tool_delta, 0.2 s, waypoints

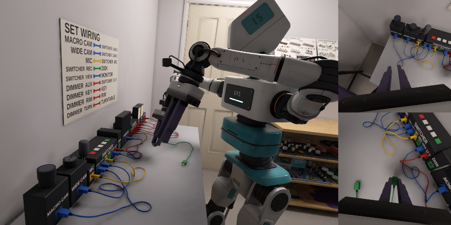R -30 393 957, -24 91 -35, -82 0 57, 19. L 1 207 557, -35 93 -15, -40 0 92, 21. Base. Camera 468, 2 23 97, 100 -9 0

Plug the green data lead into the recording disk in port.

R517522505485500532481 L500500500 B500500500
